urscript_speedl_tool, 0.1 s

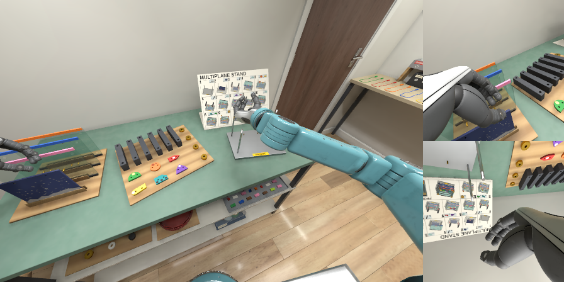R 132 253 482, 19 -25 95, -72 62 31, 20, tips 15 29 125, 24 64 125, 7 64 125. L -527 341 259, 41 90 14, 31 1 -95, 17, tips 15 -31 124, 24 -63 126, 6 -63 125. Base. Head -11 44. Camera 553, 0 69 72, 100 0 0

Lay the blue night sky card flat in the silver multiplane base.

speedl(in_tool([-0.112, 0.095, -0.070, -0.06, -0.95, -0.46]), a=5) # right
rq_move(203) # right
set_thumb([0.000, 0.000, 0.000]) # right
set_index([0.000, 0.000, 0.000]) # right
set_middle([0.000, 0.000, 0.000]) # right
speedl(in_tool([-0.193, -0.013, -0.026, -0.01, 0.19, -0.11]), a=5) # left
rq_move(209) # left
set_thumb([0.000, 0.000, 0.000]) # left
set_index([0.000, 0.000, 0.000]) # left
set_middle([0.000, 0.000, 0.000]) # left
set_base([0.000, 0.000, 0.00])
set_head([0.00, 0.00])
